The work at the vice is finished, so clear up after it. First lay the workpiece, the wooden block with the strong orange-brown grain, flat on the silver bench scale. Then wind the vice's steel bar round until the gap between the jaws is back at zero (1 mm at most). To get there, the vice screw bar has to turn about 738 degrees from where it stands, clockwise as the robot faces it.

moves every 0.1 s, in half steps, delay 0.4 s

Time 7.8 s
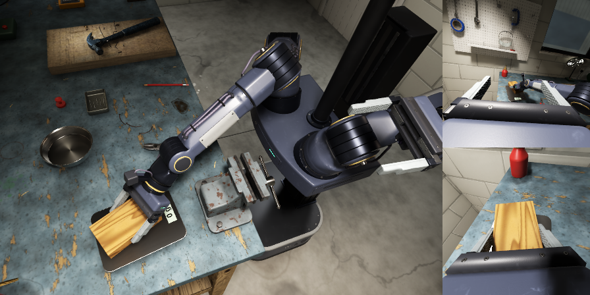C554 R454680315445565448432500573090e542607388 L570592325402509482481490598110e676616390

R501512503500500500520
hold
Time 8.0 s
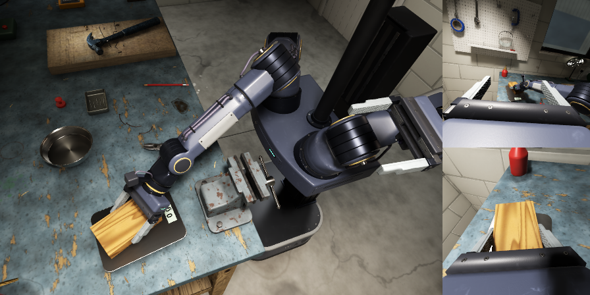C554 R453682315445565448432500573090e541608388 L570592325402509482481490598110e676616390

hold
hold
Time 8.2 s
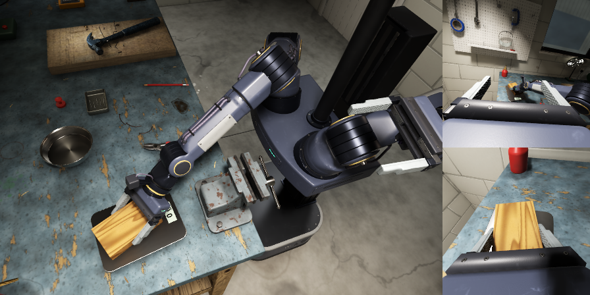C554 R454686315445565448432500573090e540609387 L570592325402509482481490598110e676616390

R501500503
hold
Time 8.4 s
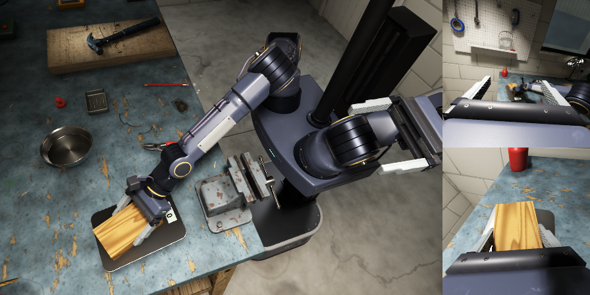C554 R454687315445565448432500573090e540609387 L570592325402509482481490598110e676616390

hold
hold
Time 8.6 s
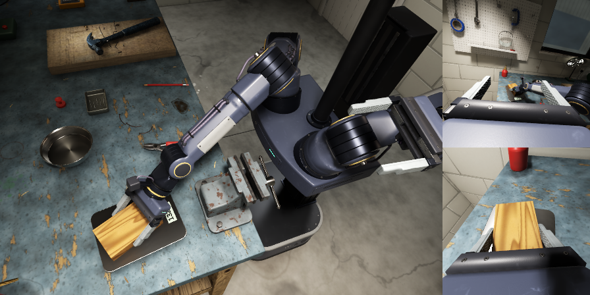C554 R453687315445565448432500573099e540609387 L570592325402509482481490598110e676616390

R505472510 L488494519499500490463
R510442518 L475490536497498479460
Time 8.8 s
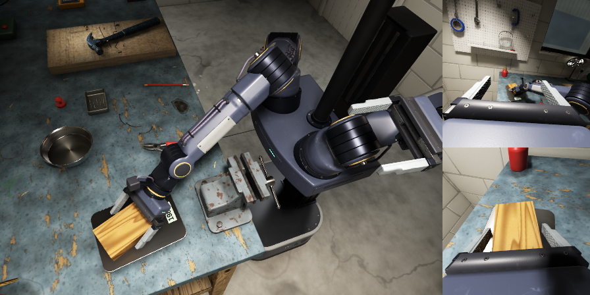C554 R453687315445565448432500573110e540609387 L570592325402509482481490598110e676616390

R509414527 L462488552495498471460
R506402535 L455488559494498465460
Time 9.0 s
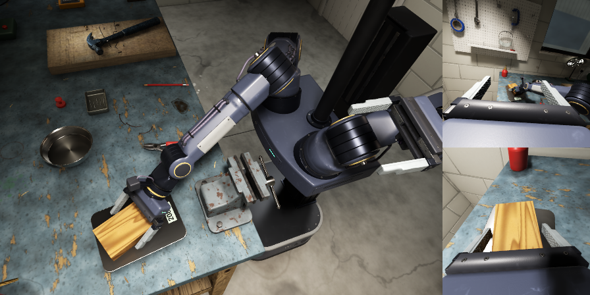C554 R453687315445565448432500573110e540609387 L570592325402509482481490598110e676616390

R503396537 L454488561493498462460
R500398538 L453490563492498464460e447448535
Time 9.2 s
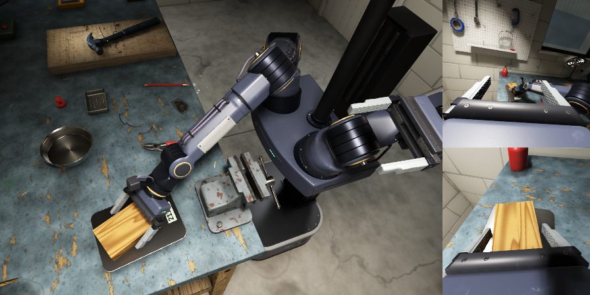C554 R454683316445565448432500573110e541605389 L568591327403513481480491598110e673612393

R500396538500498500500 L453496563493498462460e446452530
R499392539500496500500 L452502564493498462460e446454525
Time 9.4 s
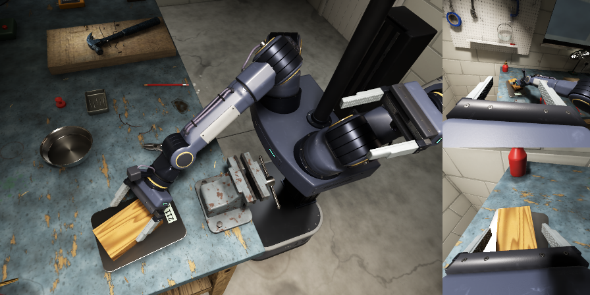C554 R455674319445565448432500573110e544598392 L564590333405524480478496598085e667605398

R497396538500494500500 L457512560494498465466e455462514
R494396539499494502500 L464524553494498468500e469468500
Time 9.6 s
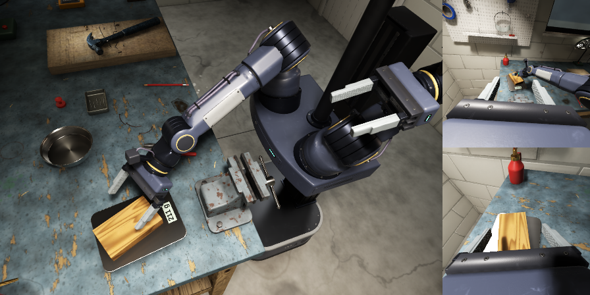C554 R455663323445565448432500573110e547592396 L559589339409536478477501597056e661599403

R494394539499494502500 L478530535496498476500e483482497
R494394539500494500500 L491528518499500487500e493492500
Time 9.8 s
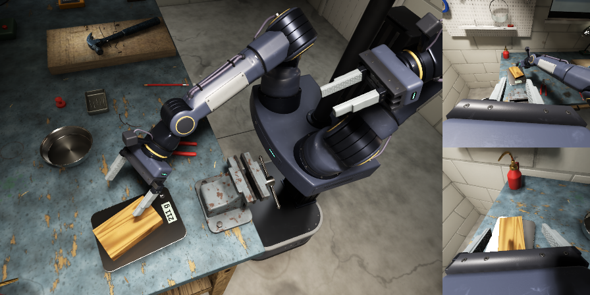C554 R455655326445565448431500573110e548589398 L555589344414545477477506597034e658597404

R497394538500492500500 L500518507
R494396539499492502500 L501504503
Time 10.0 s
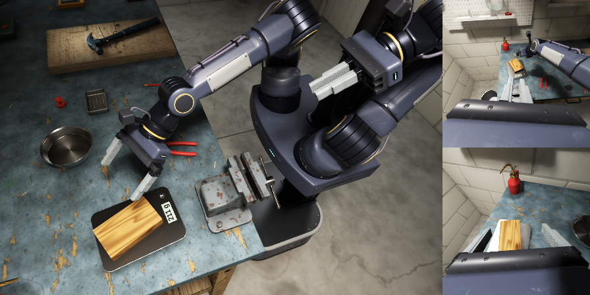C554 R455641331446565446429500571110e549582405 L549591352423558474477513596000e652591406

R493398541499494502500 L501498503500500500500
R493396541498494499500
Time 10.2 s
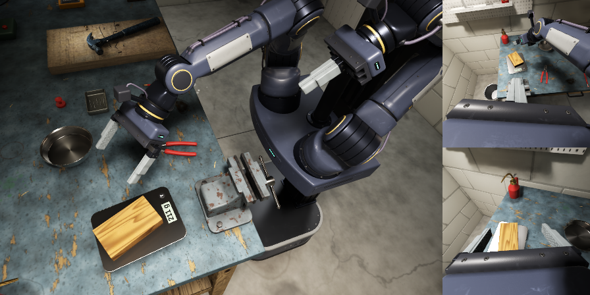C554 R454630335447565445428500569110e550578410 L547594355428563472477516596000e651590406

R494398539498492499500 L502500501
R493400538499492502500
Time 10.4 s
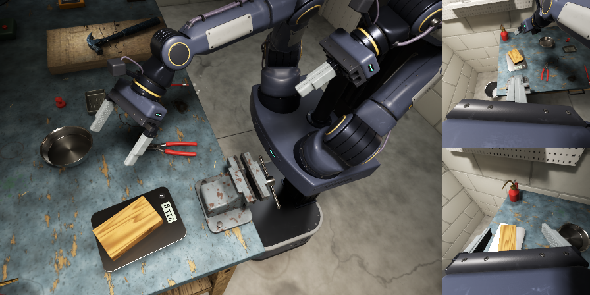C554 R454619339449564443426500567110e549574415 L547596355428564473478516596000e651590407

R493412533499494502500
R495424527500496500500
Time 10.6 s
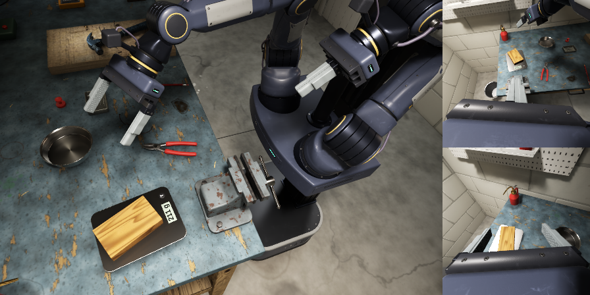C554 R453608343450564442424500565110e548572419 L547596355429564473477516596000e650590407

R496446521500496500500
R498462515
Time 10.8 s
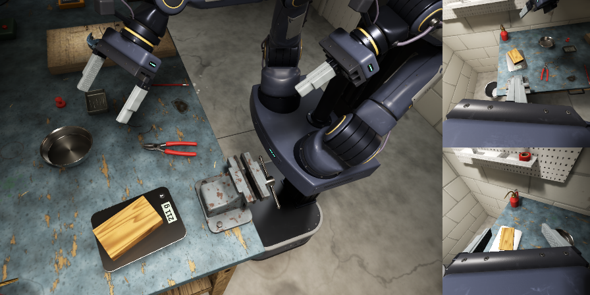C554 R452600346451564440423501564110e547571421 L547596355429564473478516596000e650590407

R500482507
R501494503
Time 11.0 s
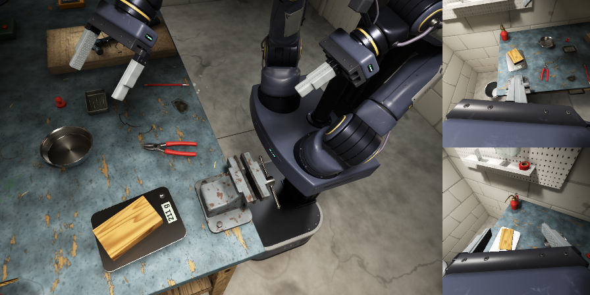C554 R451588351453564439421500562110e544570424 L547596355428564473478516596000e651590407

hold
hold
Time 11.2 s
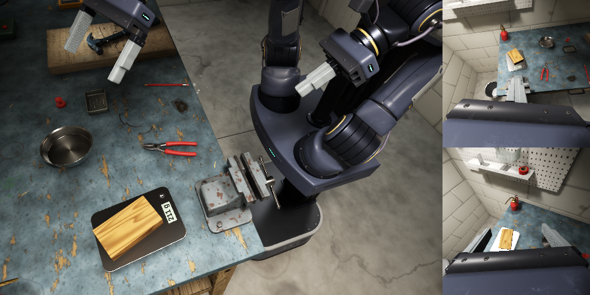C554 R451583353453564439420500560110e542570426 L547596355428564473478516596000e651590407

hold
hold
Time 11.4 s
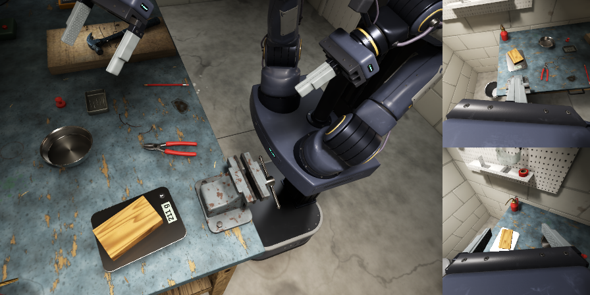C554 R450582353453564438420500560110e542570426 L547596355428564473478516596000e651590407

R503500499 L502498504
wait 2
R502498501
hold
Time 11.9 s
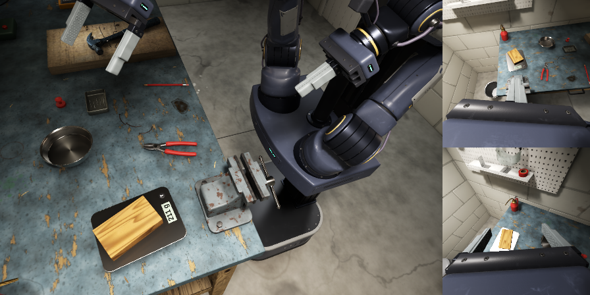C554 R450582353453564438420500560110e542570426 L547596355429564473478516596000e651590407

R502500501e503504495 L502500501
R502508501e503514495 L502508501e499510497
R503524499e501528498 L502524501e499526497
R502540501e502538501 L502540501e500540500
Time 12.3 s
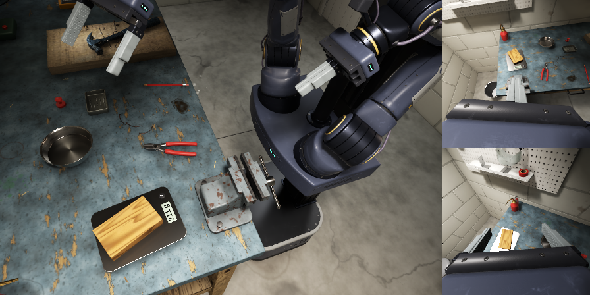C554 R451582353453564438420500560110e542570426 L547596355428564473478516596000e651590407

R501550503e503542502 L502552501e502546501
R501548503e503540502 L502550501e502544501
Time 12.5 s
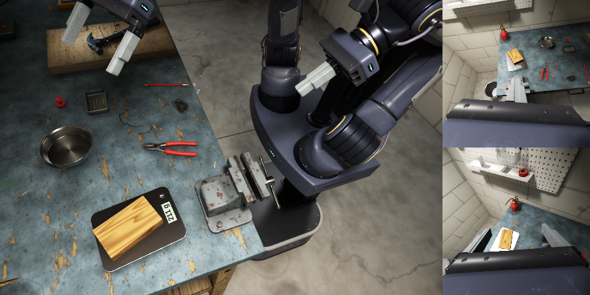C554 R451583353453564438420500560110e542571425 L547596355429564473478516596000e651591407

R502544501e502542501 L502544501e500542500
R502534501e498542499 L502534501e498538499
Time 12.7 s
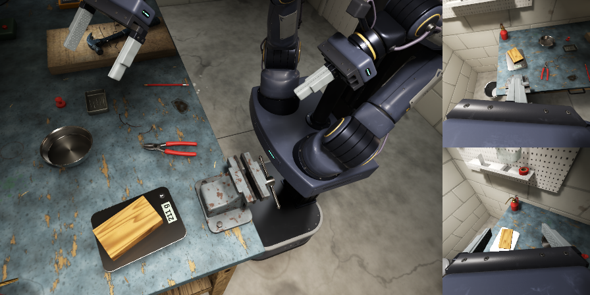C554 R451587353453564439420500560110e543575425 L547601355429564473478516596000e651595407

R502522501e494540498 L502522501e497532498
hold
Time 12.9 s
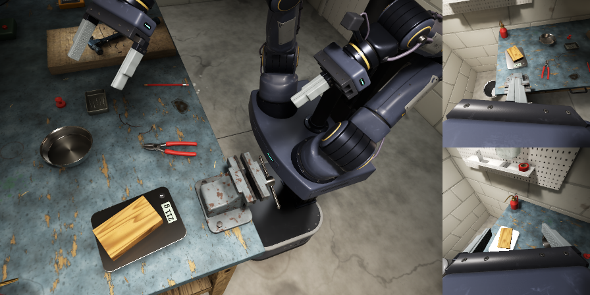C554 R451593353453564438420500560110e543579425 L547607355429564473478516596000e651600407

hold
hold
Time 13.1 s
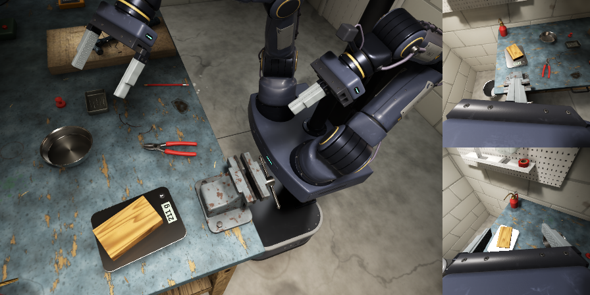C554 R451597353453564438420500560110e543584425 L547611355428564473478516596000e651604407

hold
hold
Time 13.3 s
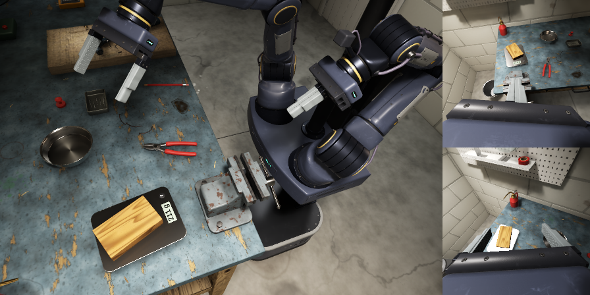C554 R451598353453564438420500560110e543586425 L547612355428564473478516596000e651606407

Le506498490
Le518496469
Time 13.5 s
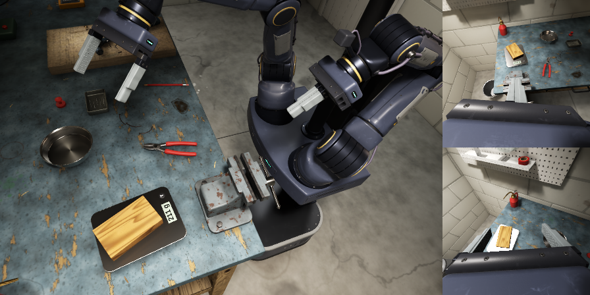C554 R451598353453564438420500560110e542587425 L547611355429564473477516596000e651606406

Le526492452
Le525492449
hold
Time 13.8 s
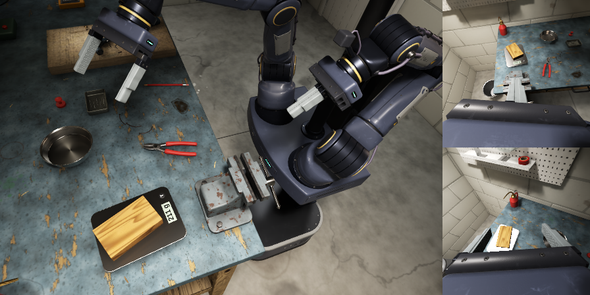C554 R451598353453564438420500560110e542587425 L547611355429564473477516596000e651606406

hold
hold
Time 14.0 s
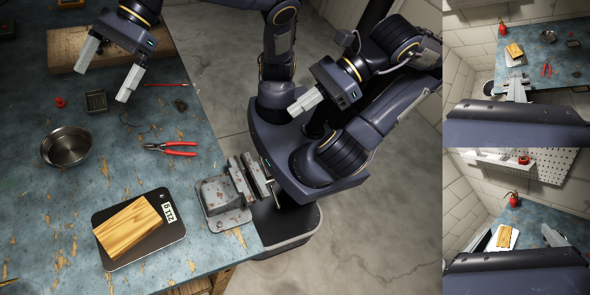C554 R451598353453564438420500560110e542587425 L547611355429564473478516596000e652606404

L500500500
R502506501e500510500 L500506500e503508492
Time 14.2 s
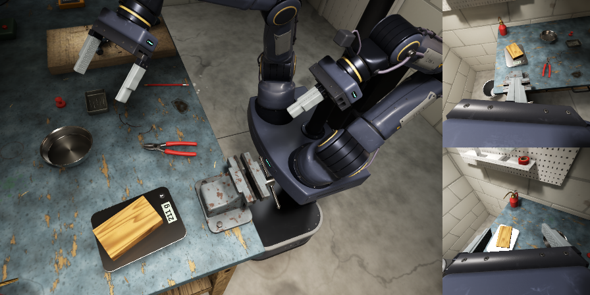C554 R451598353453564438420500560110e542586425 L547611355428564473478516596000e655605398

R502518501e500520500 L502518501e503518492
R502530501e500532500 L502530501e501530498
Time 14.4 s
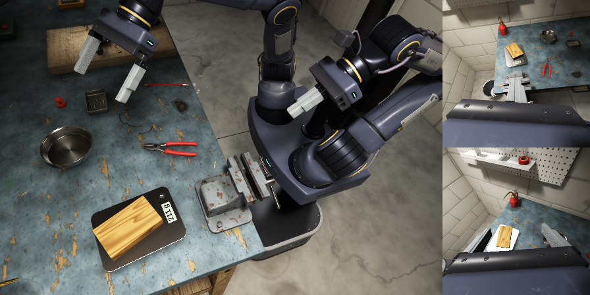C554 R451598353453564438420500560110e542586425 L547612355429564473478516596000e656605397

R502536501e500538500 L502538501e499538502
R501548503e502542501 L502548501e502544501
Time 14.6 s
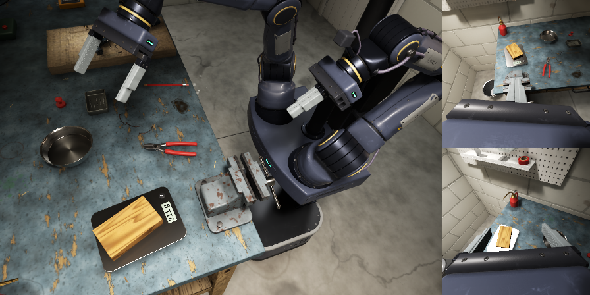C554 R451598353453564438420500560110e542587425 L547612355428564473477516596000e656605397

R502548501e503540502 L502550501e502544501
R502548501e503540499 L502548501e502544501
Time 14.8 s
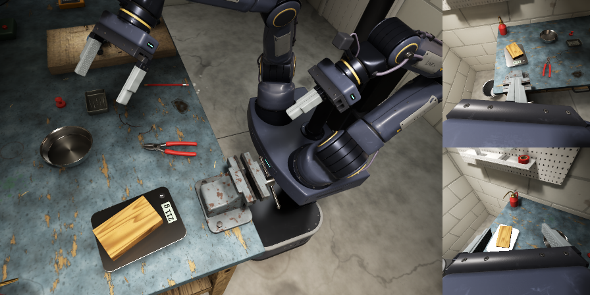C554 R451600353453564438420500560110e542590425 L547614355428564473478516596000e656608396

R502544501e503542499 L501544503e500542500
R502538501e500542500 L501538503e498540499
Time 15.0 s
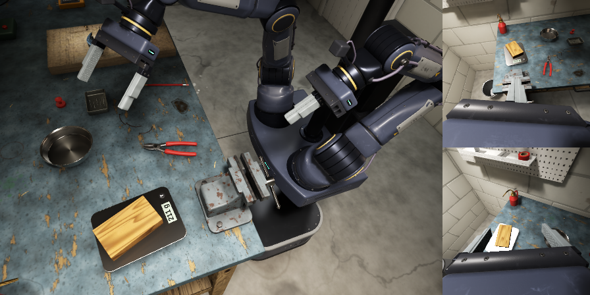C554 R451605353453564438420500560110e543594425 L547619355428564473478516596000e656613397

R502540501e500544500 L502540501e498542499
R501540503e500542500 L502540501e500542500
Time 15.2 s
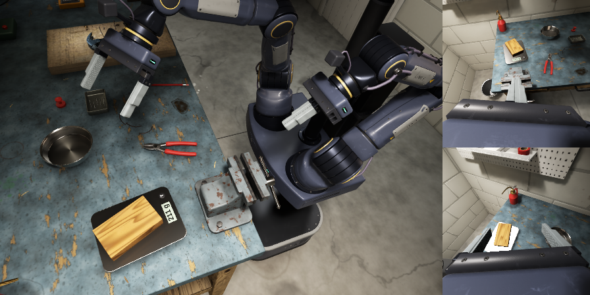C554 R451610353453564438420500560110e543599425 L547625355429564473478516596000e656618397

R499540502e498542499 L502540501e500542500
R500538500e500540500 L502540501e500540500
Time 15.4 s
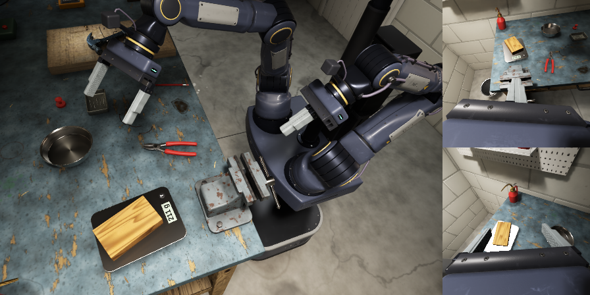C554 R451615353453564438420500560110e543603425 L547629355428564473478516596000e656623397

R502538501e500540500 L502538501e500538500
R502540501e500540500 L502538501e500540500
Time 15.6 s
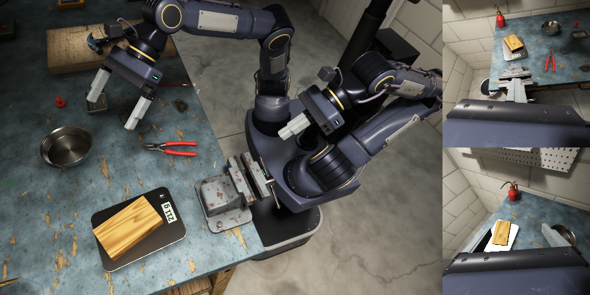C554 R451620353453564438420500560110e543608425 L547634355429564473478516596000e656627397

R502540501e500542500 L501540503e499542502
R502538501e500542500 L499540502e497540501
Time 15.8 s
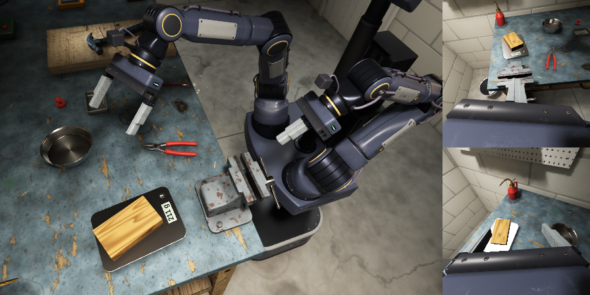C554 R451623353453564438420500560110e543610425 L547637355428564473478516596000e656629397

R502540501e500542500 L500540500e498540499
R502540501e500542500 L502540501e500542500
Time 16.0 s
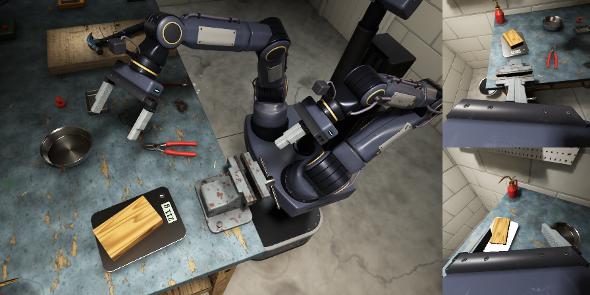C554 R451628353453564438420500560110e543616425 L547642355428564473478516596000e657636397

R502538501e500542500 L502540501e500542500
R501540503e500542500 L502540501e500542500
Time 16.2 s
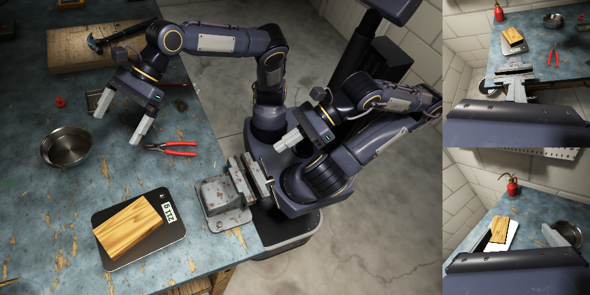C554 R451633353453564438420500560110e543621425 L547647355428564473478516596000e656640397

R501538503e497544501 L502538501e498540499
R500526500e494544498 L502526501e497536498
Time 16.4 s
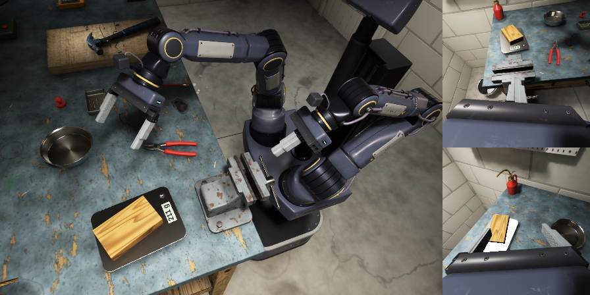C554 R451636353453564438420500560110e543623425 L547650355428564473478516596000e656642397

R502514501e496530500 L502516501e497522498
hold
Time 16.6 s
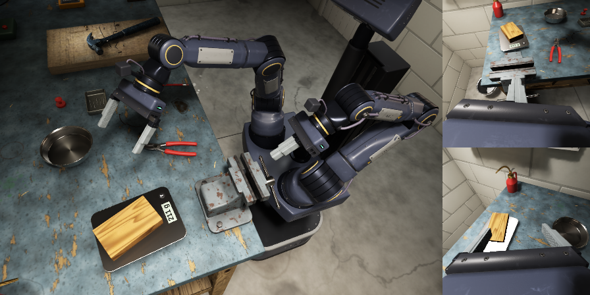C554 R451641353453564438420500560110e543630425 L547655355428564473478516596000e656649397

hold
hold
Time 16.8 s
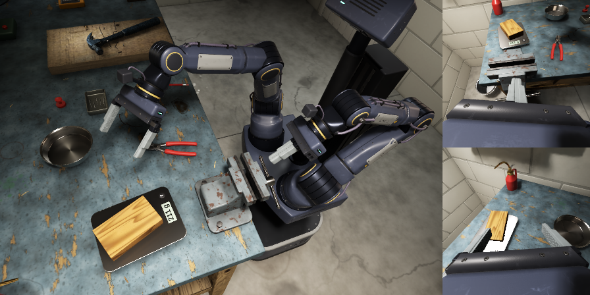C554 R451645353453564438420500560110e543632425 L547658355428564473478516596000e656651397

hold
hold
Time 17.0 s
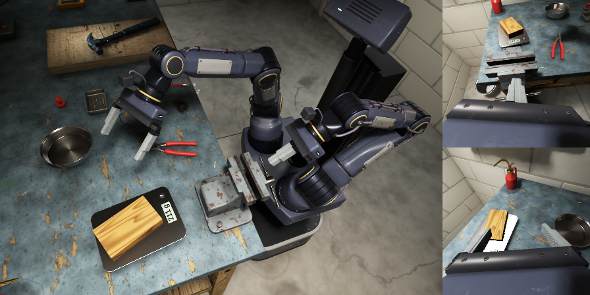C554 R451647353453564438420500560110e542636425 L547660355429564473478516596000e656654396

L500522504e500510519
L499544513e496522540
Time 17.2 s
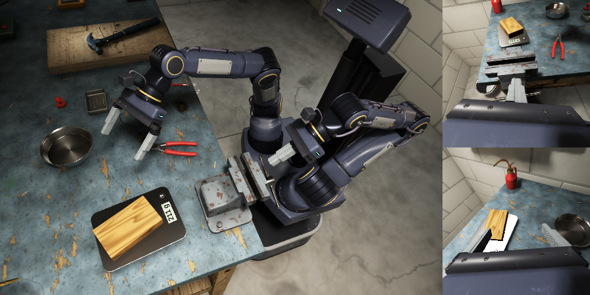C554 R451646353453564438420500560110e542636425 L547660355429564473478516596000e656654396

L491558532e495530553
L483560546500502500500e497528543
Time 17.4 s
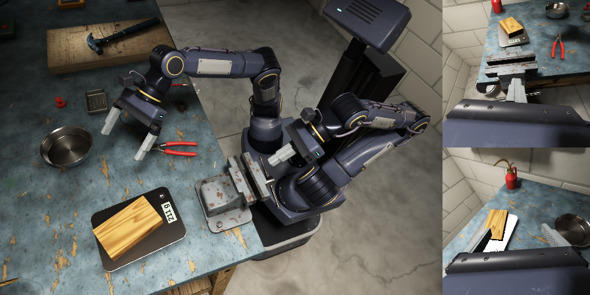C554 R451646353453564438420500560110e542636425 L547660355429564473478516596000e656654396

L478570553e508524521
R500500500 L482578548e515518502
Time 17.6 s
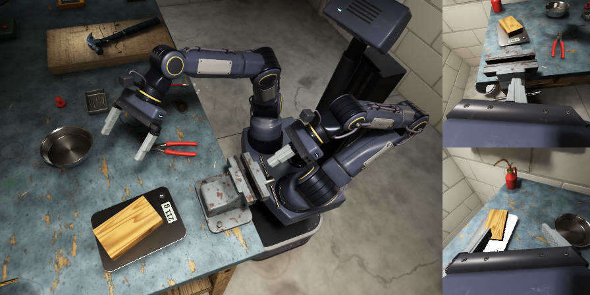C554 R451647353453564438420500560110e542635425 L547664356429564473477516596000e656655398

L489586529e518516497
L498592511e518516497
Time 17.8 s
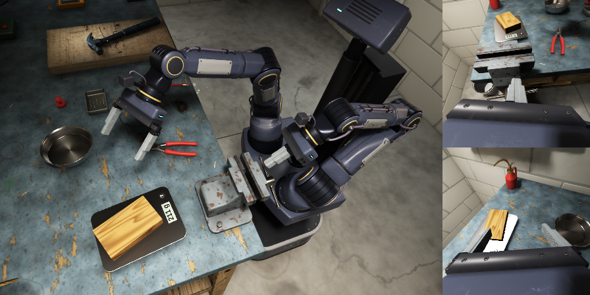C554 R451646353453564438420500560110e542636425 L545671361428564473478516596000e655659406

L512590484e515518498
L523580460e510514499
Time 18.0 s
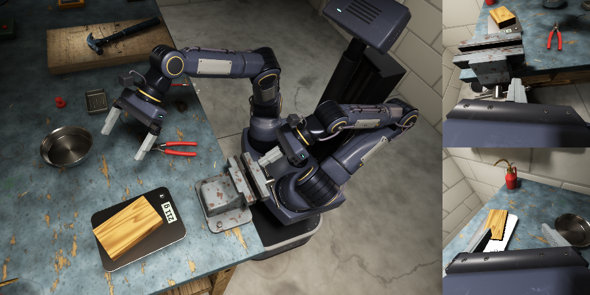C554 R451646353453564438420500560110e542636425 L543679366428564472478516596000e656661406

L532564438e506504499
L538540422e500494496
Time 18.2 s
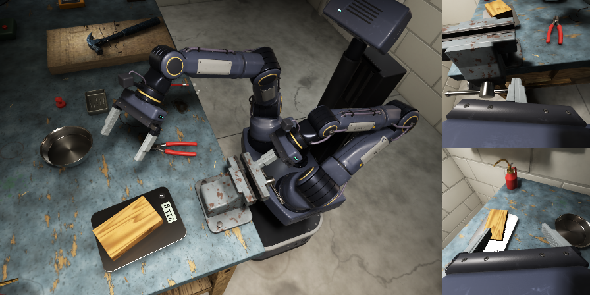C554 R451647353453564438420500560110e542636425 L542686367428563472478517596000e657662406

L540510414e494486494
L537484415e493478489
